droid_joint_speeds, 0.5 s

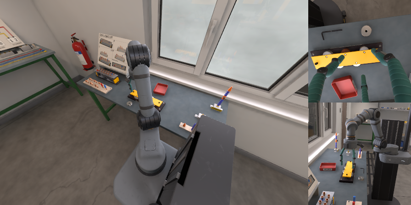R joints 55 -11 20 99 -20 71 -9, 408 -372 98, 1 -1 -100, 81 59 0, 100. Torso joints 628. Base. Head -59 49. Camera -20 102 669, 34 -56 -75, -86 -51 0

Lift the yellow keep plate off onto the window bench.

[-0.12, 0.27, -0.13, 0.20, 0.04, -0.09, 1.70, 0.22, 0.000, 0.000, 0.000, 0.000, 0.00, 0.00]
